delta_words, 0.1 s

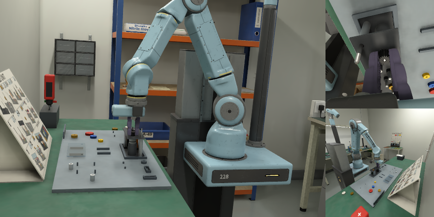R -75 288 1143, 0 100 0, -98 0 -22, 12. Base. Camera 383, 1 18 98, 100 -6 0

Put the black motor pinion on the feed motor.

R down 1 close 5 B500500500
